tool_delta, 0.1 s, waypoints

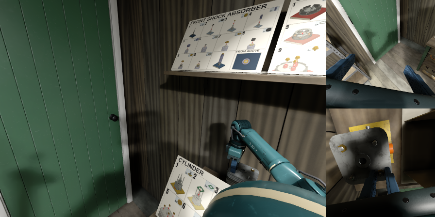R 329 463 564, 0 100 0, -64 0 -77, 20. L -468 195 -46, -20 53 83, 91 41 -5, 110. Base. Head -50 17. Camera 694, 0 29 96, 100 0 0

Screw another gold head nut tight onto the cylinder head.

R500500500500500424500 L500500500 B500500500 E497502
